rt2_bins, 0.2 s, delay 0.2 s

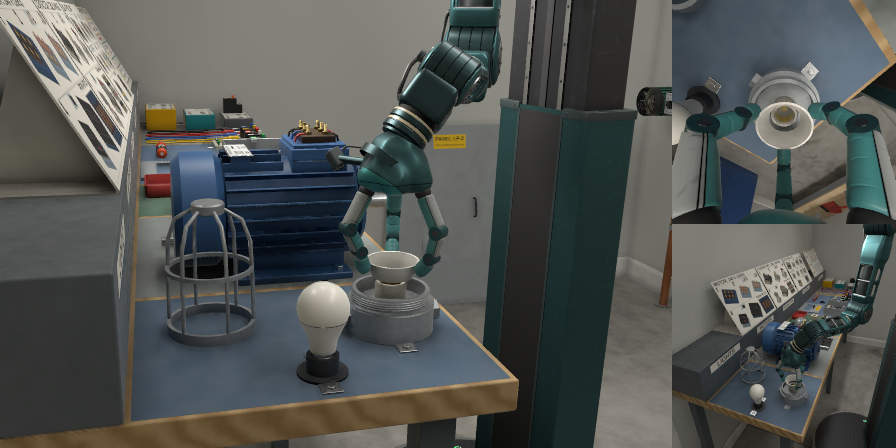R 355 240 97, 0 0 -100, -100 -2 0, 65, tips 0 -40 153, 35 20 153, -36 21 153. Base. Camera 786 1007 387, -40 -88 -27, -91 41 2

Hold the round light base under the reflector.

0 128 128 123 128 128 128 147 128 128 128 128 128 128 128 128 128 128 128 128
